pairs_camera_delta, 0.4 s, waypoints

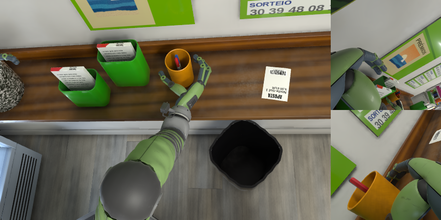R 43 -133 1058, -30 -76 58, 92 -39 -2, 101, tips 15 -17 143, 23 100 144, 6 99 144. L -423 -72 894, 98 12 -13, -16 91 -38, 118, tips 15 27 141, 23 -110 144, 6 -110 144. Camera 1954, -18 -36 -92

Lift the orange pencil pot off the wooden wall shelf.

R: position x=-1 y=-2 z=+3 rotation rx=+0.0 ry=+0.1 rz=+0.1 grip=-8 thumb thumb_x=+0 thumb_y=-1 thumb_z=+0 index index_x=+0 index_y=-7 index_z=+0 middle middle_x=+0 middle_y=-9 middle_z=+0 | L: position x=+0 y=+0 z=+0 rotation rx=+0.1 ry=+0.0 rz=+0.0
